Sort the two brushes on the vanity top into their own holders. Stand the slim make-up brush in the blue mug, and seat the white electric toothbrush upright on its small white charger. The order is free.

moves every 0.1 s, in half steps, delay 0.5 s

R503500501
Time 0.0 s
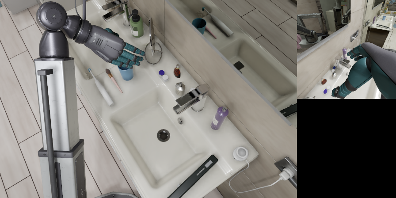C563 R472644367542577548572504431093t515490622i521603619m504605623r487605619l472601598e428623343

hold
Ri501500500r500493502l500498501
Ri502500500m501500500r500464501l501481507
Rm502500500r501442485l504457503
Rm502500500r503440464l509440482
Ri501500500r504462462l509452467
Rr503484473
Rr501496488l502495487
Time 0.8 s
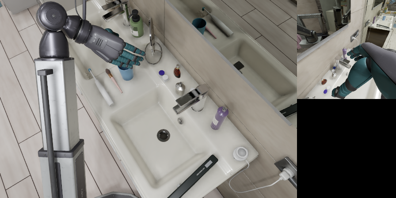C563 R472644367542577548572504431093t515490622i521603619m504605623r487604620l472601599e428623343

Rr500499495l502498494
R498504505498498501500t500504500i500497501m500496500r500500497
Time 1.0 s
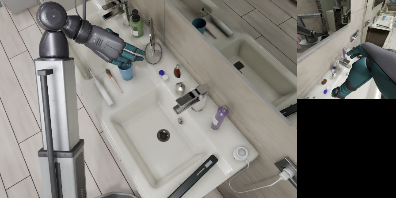C563 R472644367542577548572504431093t515490622i523603619m505605623r487570620l473581605e428623343

R495512508494496500500t500507500i500494502m500493500
R486524514487490501500t500510500i500491503m500490500
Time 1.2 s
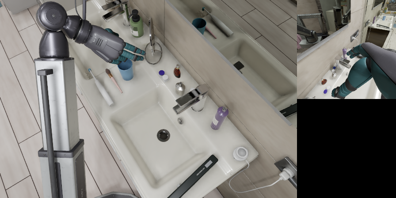C563 R472644367542577548572504431093t515490622i523603619m506605623r490536592l479540588e428623343

R479536519483484500500t500511500i500492502m500489500
R473544523477480502500t500511500i500491502m500489500
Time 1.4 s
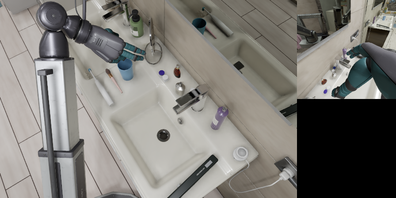C563 R472644367542577548572504431093t515490622i524603619m506605623r491532581l481533574e428623343

R470552527475478501500t500511500i500491501m500489500
R466554530472476500500t500510500i500490501m500489500
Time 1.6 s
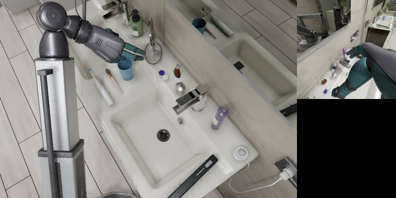C563 R472644368542578547572504431093t515491622i524603619m506604623r491532580l482532572e428623343

R466556530472474500500t500507500i500489500m500490500
R466556530471474503500t500506500i500495500m500495500
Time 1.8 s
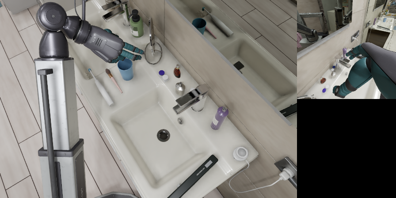C563 R471646369540579545574501433086t515497622i524598621m506598623r491532579l482532571e427625344

R466556530471474503500t500505500i500497500m500497500
R466554530473476502500t500498500i500498500m500497500
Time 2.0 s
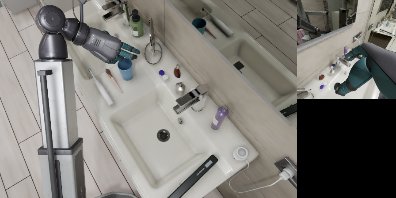C563 R468651371537583542579496438073t515504622i524592622m506591623r491532579l482532571e425628346

R468556529473476502500t501510498i499490499m500490498r500499496l501500498
R466556530473476502500t500498500i500498500m501500500r500500499l500501500
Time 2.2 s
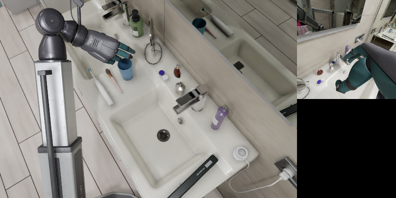C563 R464657374534587537584490446060t515510622i524586623m506584623r491532579l482532571e422633348

R466556530473474502500t500501500m500502500
R466556530473474502500r500500501
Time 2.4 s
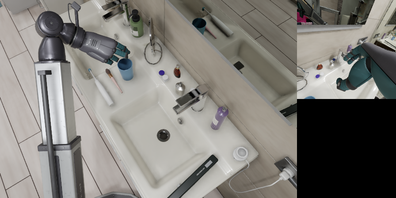C563 R460663376530590530588485455051t515514622i524580623m506579623r491532579l482532571e419638350

R466556530473476502500m500502500
R465558531472476500500
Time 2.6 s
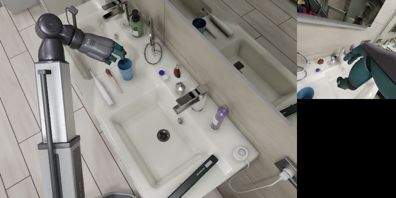C563 R456669379528593523592481465048t515516622i524579623m506578623r491532579l482532571e416642353

R466556530472474500500
R464556529471474503500
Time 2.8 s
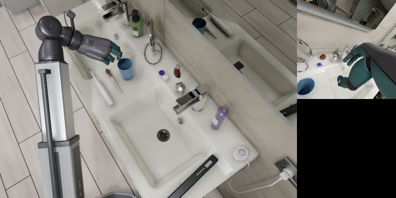C563 R452675382526595516595479475039t516520621i523574623m506573622r491531577l482532569e414647356

R464556529471476503500
R466558530473476502500
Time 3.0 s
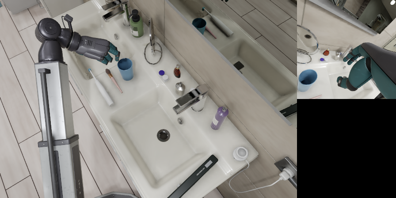C563 R449680385524597509596477487045t515517622i524577623m506577623r491532578l481533570e411651359

R468562529473476502500
R473564530473476502500
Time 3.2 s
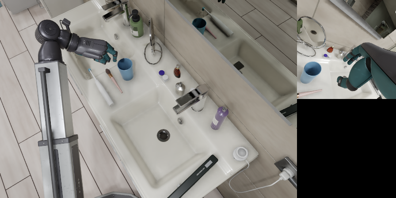C563 R445686387524597501597476497045t515518622i524577623m506578623r491532578l481533570e408656362

R479570529473474502500
R487576527473476502500
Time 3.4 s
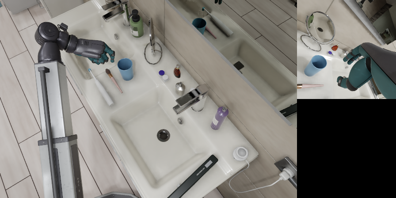C563 R441692390524597493597477509045t515518622i524577623m506578623r491532578l481533570e405660365

R495580526475476501500
R504578522477478502500
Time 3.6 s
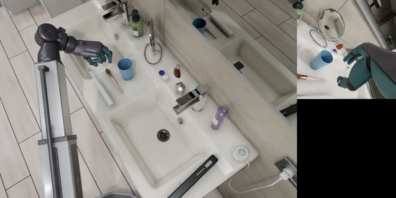C563 R437698393525596485596478519045t515518622i524577623m506578623r491532578l481533570e402665369

R511572517482482503500
R513556512487488501500
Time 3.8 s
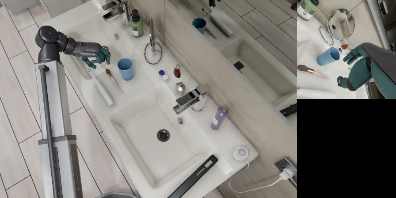C563 R434705396526594478594481530045t515518622i524577623m506578623r491532578l481533570e399671372

R512538508492492501500
R508520503
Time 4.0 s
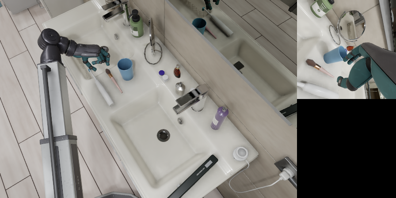C563 R432713398528591471590485540045t515518622i524577623m506578623r491532578l481533570e398677375

hold
hold
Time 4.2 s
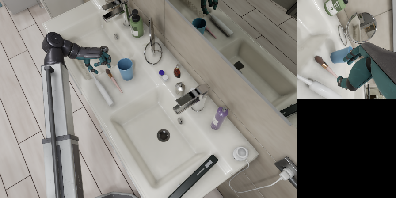C563 R432721401530589465587489548045t515518622i524577623m506578623r491532578l481533570e398684378

R503500501500500500500
hold
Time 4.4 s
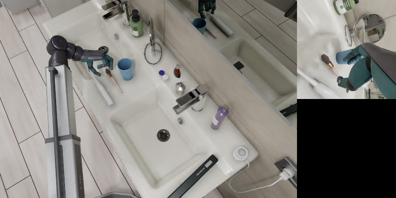C563 R434727402532587462584492553045t515518622i524577623m506578623r491532578l481533570e399690379

hold
R503500501
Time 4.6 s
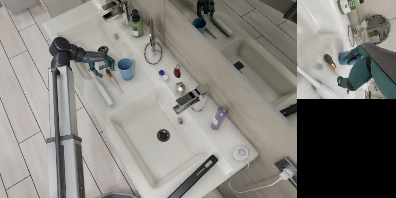C563 R434730402532586461584493554045t515518622i524577623m506578623r491532578l481533570e400692380

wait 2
R503500501m500499500
R503502503
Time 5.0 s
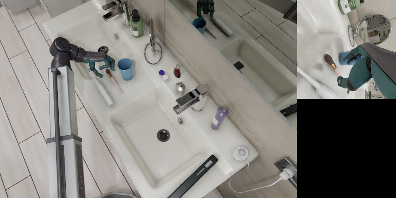C563 R435730402532586461584493554045t515518622i524577623m506578623r491532578l481533570e400692380

R503506503500502500500i500499500m500500501
R506510504t500502500i500498500m500499500l501500500
R506510504500502500500t500507499i500496500m500497499r500499497l501499499
R504512505500502500500t500501500i500499500m500498500r500500499l501500500
R504512505500502500500t499500500l500500501
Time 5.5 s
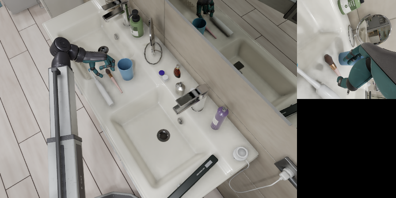C563 R435730402532586461584493554045t515518622i524577623m506577623r491532578l481533570e400692380

R506512504500502500500t499499500i500501500
R506510504500502500500
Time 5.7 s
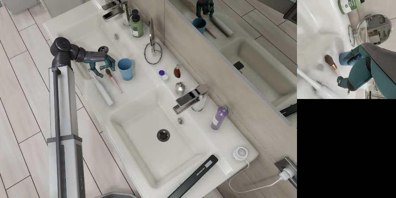C563 R435731403532586461584493554045t515518622i524577623m506577623r491532578l481533570e400692380

R503510503500504500500i500499500m500499500
R503510503
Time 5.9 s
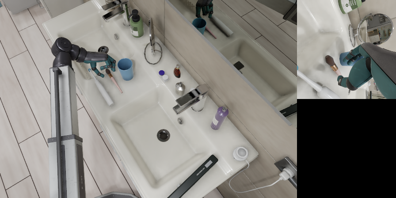C563 R435732403532586461584493553039t516521622i524574623m506575622r491531577l482532570e400693381

R504510505
R506510504501502502500t500501501i500499500m500499500
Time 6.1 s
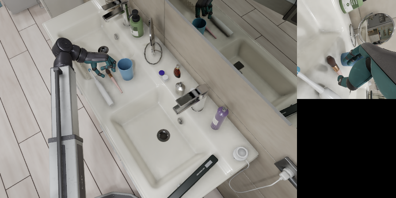C563 R436733404532586460585493553040t515520622i524575623m506575623r491532578l482532570e400695382

R505512502t500501500
R503512503
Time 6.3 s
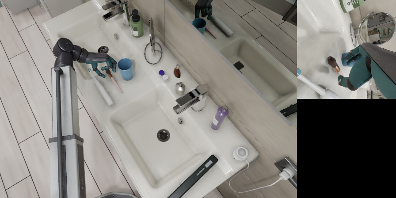C563 R436734404531586460585493552040t515521622i524575623m506575623r491532578l481532570e401696382

R503512501
R503512501
